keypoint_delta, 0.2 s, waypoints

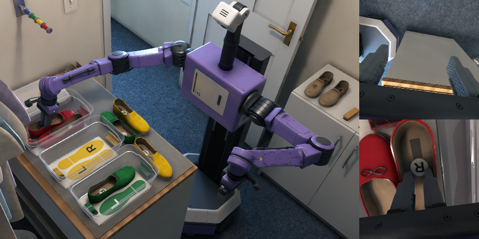R -462 1353 1206, -18 97 -17, -71 -1 71, 18. L 319 1224 809, 0 100 0, -71 0 -70, 94. Base. Camera 2204, 8 72 69, 99 -11 0

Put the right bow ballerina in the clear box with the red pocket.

R500499501497500504505500495 L500500500 B500500500
